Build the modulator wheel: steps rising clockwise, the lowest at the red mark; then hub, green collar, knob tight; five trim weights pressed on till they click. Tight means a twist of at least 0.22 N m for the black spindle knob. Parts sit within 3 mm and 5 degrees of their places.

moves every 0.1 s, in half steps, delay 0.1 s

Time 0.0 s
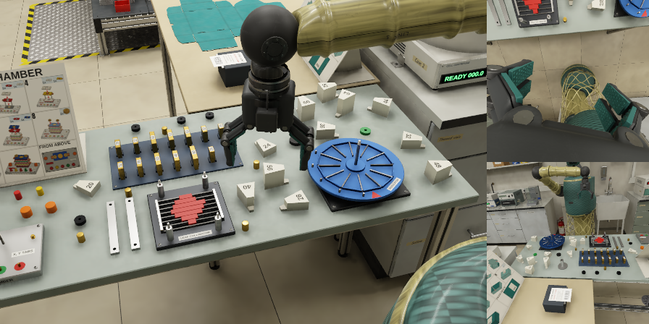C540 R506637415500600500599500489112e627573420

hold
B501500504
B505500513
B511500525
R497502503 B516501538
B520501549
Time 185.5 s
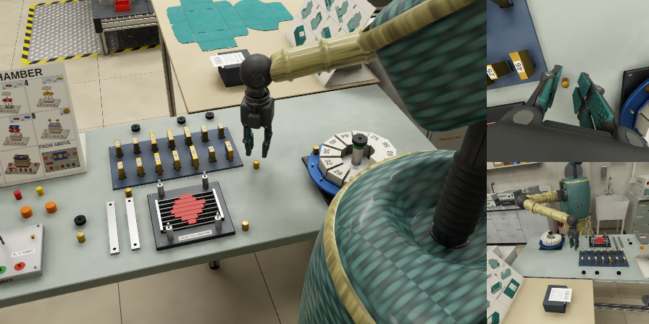C540 R505709517500600500598500478031e621621504

hold
hold
R500514497
R499530496
R499538496
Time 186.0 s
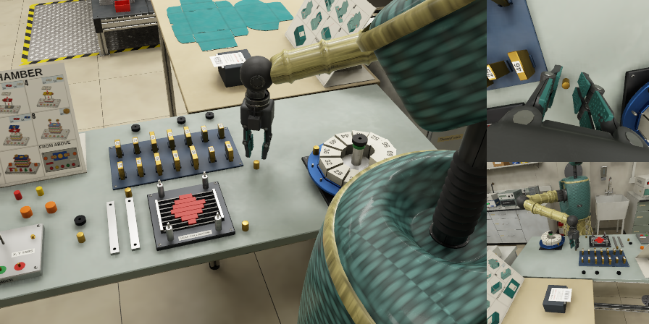C540 R505711516500600500598500478031e621621504

R499536496
R500524497
R500510500
R500504500
hold
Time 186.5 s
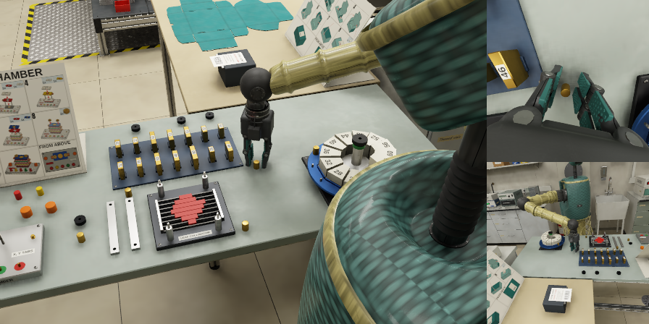C540 R505718516500600500598500478031e620625505

R499500498500500500477
hold
hold
hold
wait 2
R500488500
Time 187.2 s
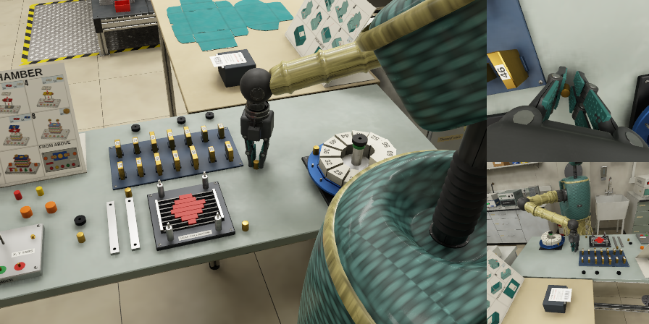C540 R505718516500600500598500478016e620625505

R500474500
R503454497500494500500
R510436494500486500500
R524426488499468498500e536476490
R537426482499448498500
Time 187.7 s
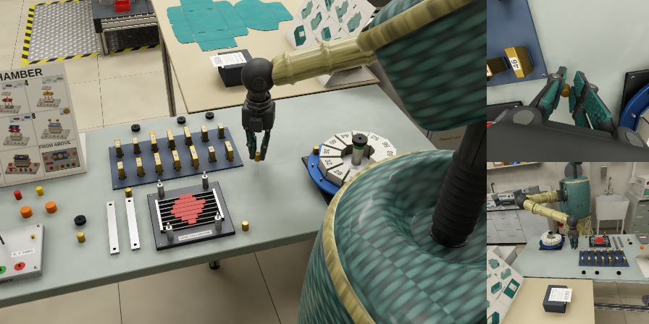C540 R506708515500600501599500483016e623620504

R553442479499430498500
R560460475499418498500
R565480471497412500500
R565494471499412498500e568514481
R565500471499412498500
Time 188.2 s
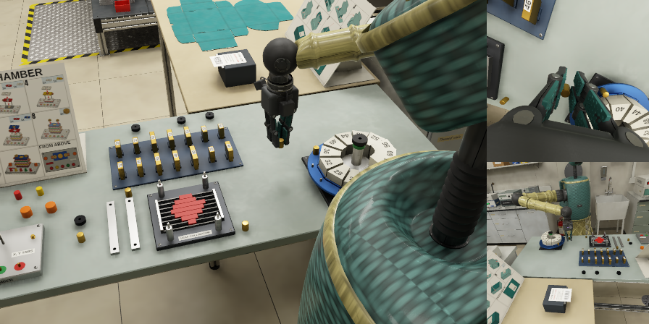C540 R520695509499600500588500548016e639616499

R562502474499416498500
R551500477499428498500
R541500480499442498500
R526504488500464500500
R512510495500482500500
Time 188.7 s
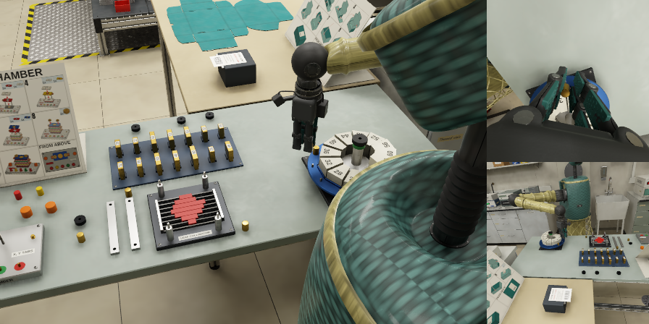C540 R537695502500600500530500595016e656620493

R503524497
R499538498
R499534498
R499522498e497516503
R499510498
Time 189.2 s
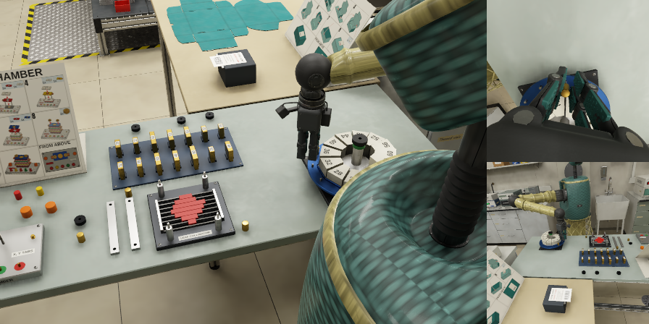C540 R538702502500600500526500597016e656622494

R500504500
hold
hold
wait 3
R500504497
R499510496
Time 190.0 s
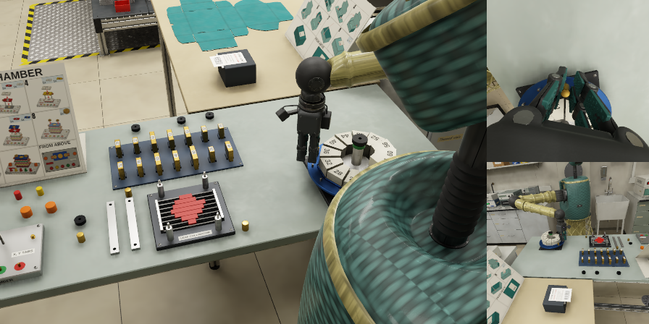C540 R538703502500600500526500597016e656624494

R500514497
R499512498
R500510500
R500506500
R499504498
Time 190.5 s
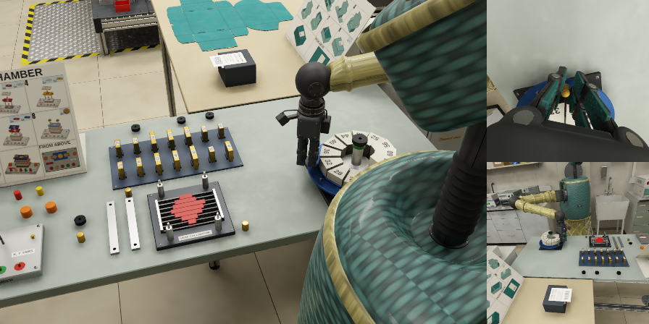C540 R538707502500600500526500597016e655624494

hold
hold
hold
R499508498
R499516498
R499518498
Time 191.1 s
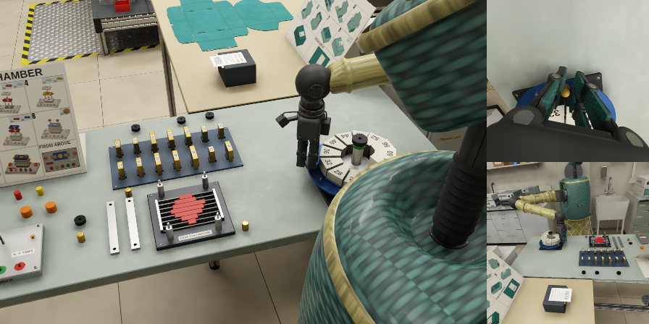C540 R538708502500600500526500597016e655625494

R499520498
R500520500498500501500
hold
hold
hold
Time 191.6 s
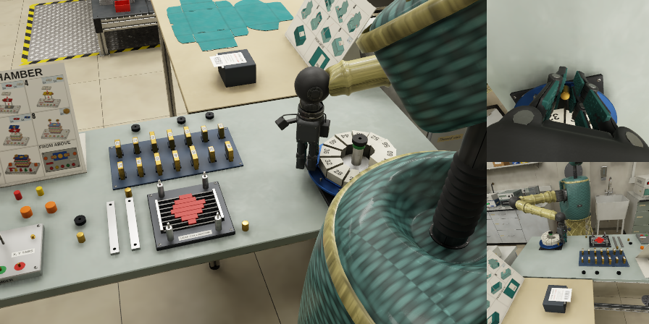C540 R537710502500600500526500597015e655625494

R502500499
R502494499
R499492498
R499494498
hold
hold
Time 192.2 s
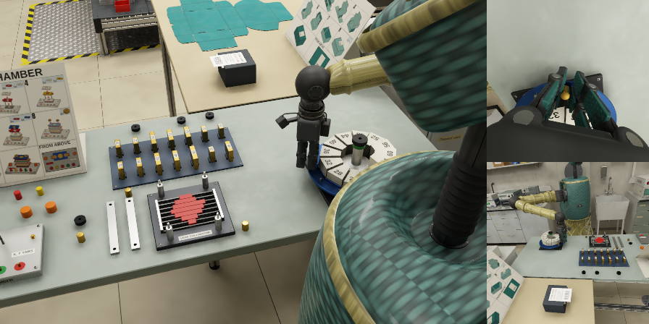C540 R538709502500600500526500597015e655625494

R499486498
R499474498
R499476498
R500486500
hold
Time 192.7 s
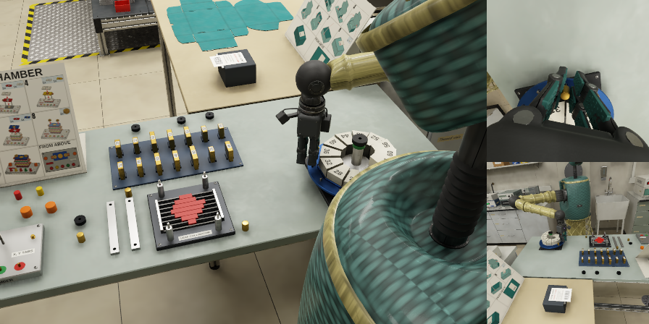C540 R538705502500600500526500597015e656624494

hold
hold
hold
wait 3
R499506498
R499512498501500502500
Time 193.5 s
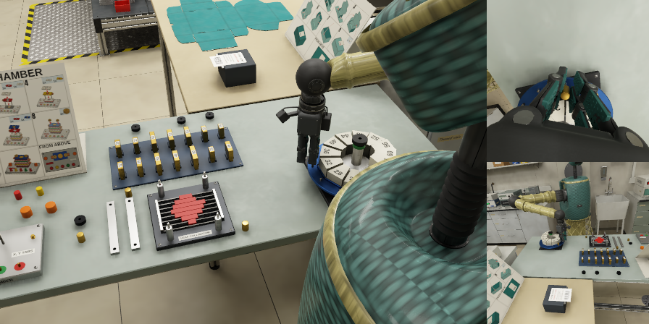C540 R538705502500600500526500597015e656623494

R499514498
R499512498
R500508500
R500506500
hold
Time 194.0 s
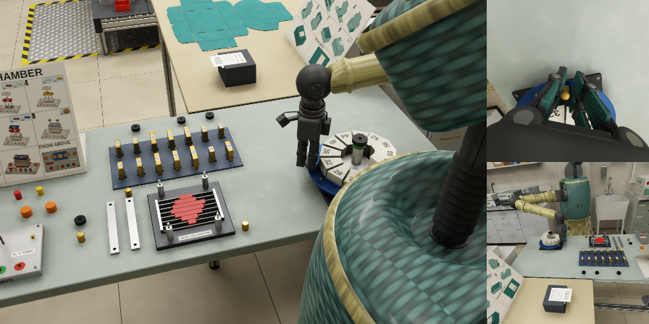C540 R538708502499600500526500597015e656625494

hold
hold
R499502498
R499504498500500500511
hold
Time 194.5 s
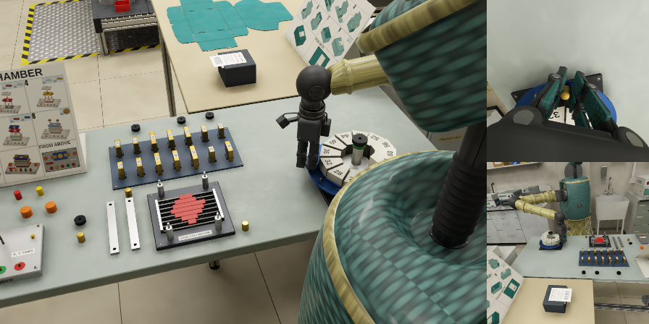C540 R538709502499600500526500597015e656625494

hold
hold
hold
hold
hold
hold
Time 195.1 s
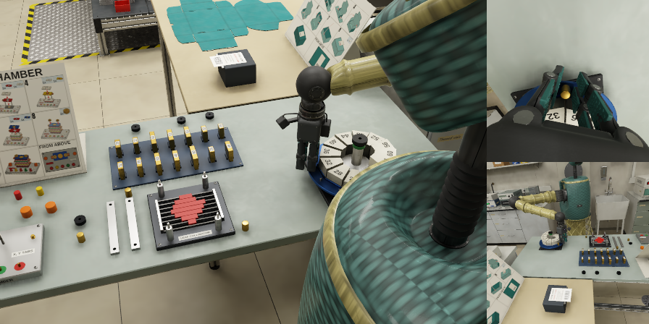C540 R538709502499600500526500597026e655625494

R500496500
R500478500
R499462498e507494496
R499470498
hold
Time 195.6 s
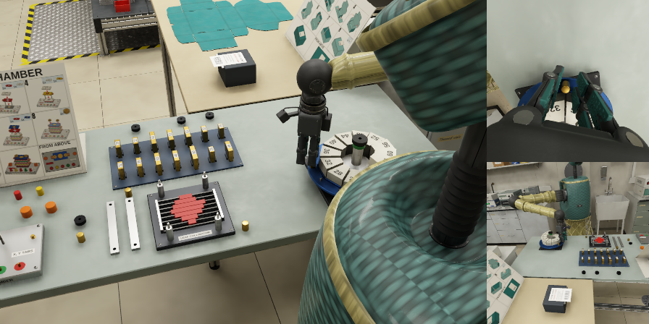C540 R538704502499600501526500597026e656624493

hold
R497500500500500500480
hold
hold
R500500500
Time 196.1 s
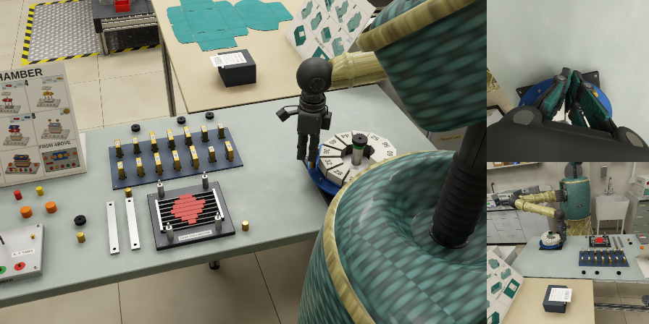C540 R537703502499600500526500597003e656624493

R500502500
R500510500
R499516498
R499518498
R499522498
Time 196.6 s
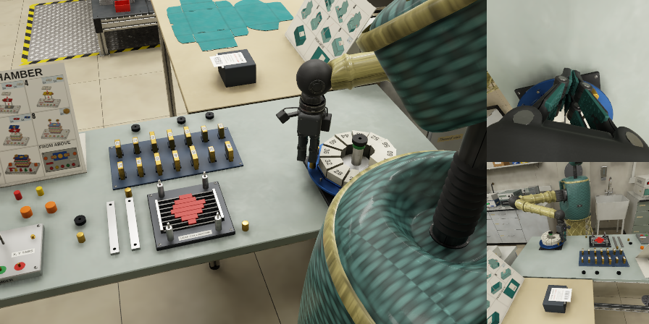C540 R538705502499600501526499597001e656624494

hold
hold
hold
R499508498
R500494500
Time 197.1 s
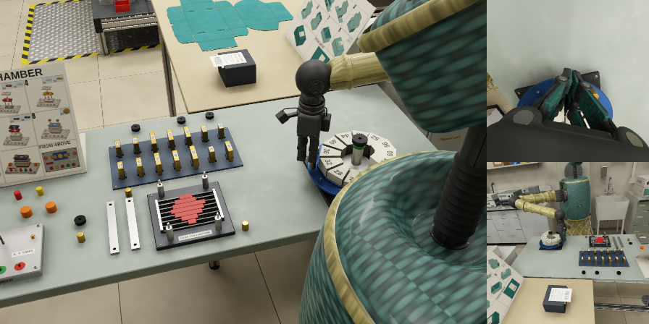C540 R538705502500600501526499597001e655624494

R500492500
R500492497500500503523
hold
hold
hold
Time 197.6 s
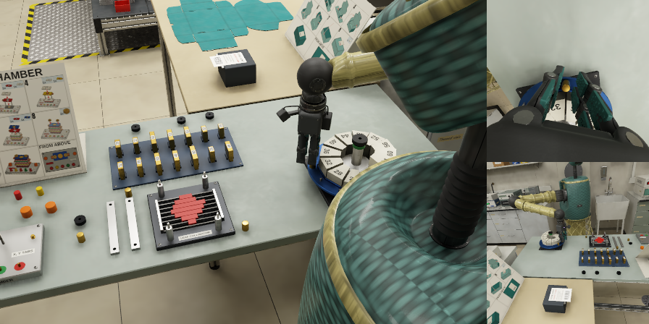C540 R538704502499600500526500597026e657624493

R499504498
R499516498
R500528500
R500522500
R500508500
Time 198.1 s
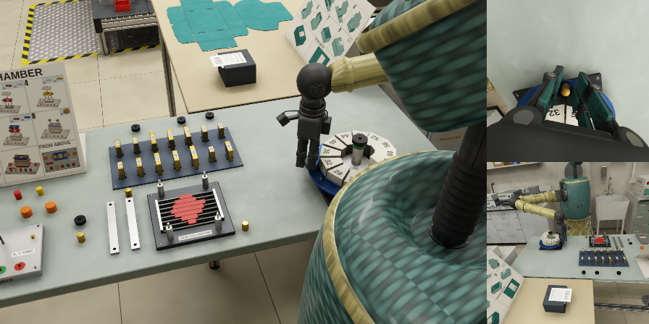C540 R538708502499600500526500597026e656625494

R499500498
R499500498500500500482
hold
hold
hold
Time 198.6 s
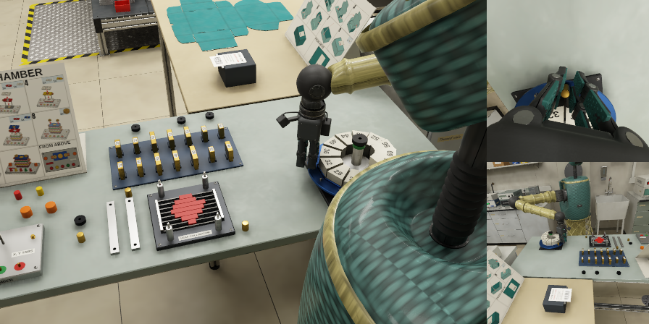C540 R538708502498600500526500597015e656625494

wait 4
R499496498
R499492498
hold
hold
R499492498500500500515
hold
hold
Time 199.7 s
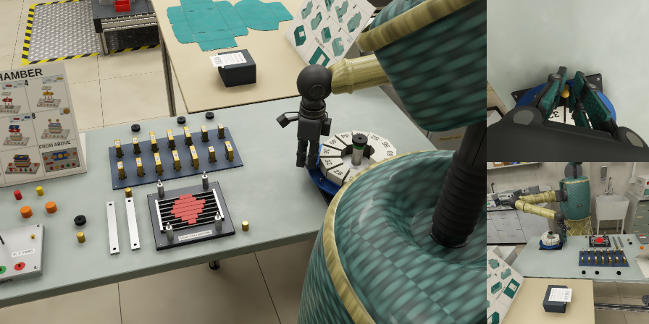C540 R538708502498600500526500597017e656625494

hold
R500496500
R500484500
R499468498
R499450498
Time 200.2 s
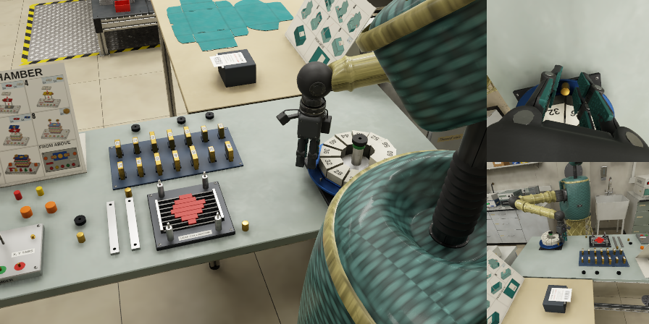C540 R538706502498600500526500597030e656624493

R490448495502504499500e497486500
R477458491502512499500
R450474482499522498500
R423488471499534498500
R403498464500544500500
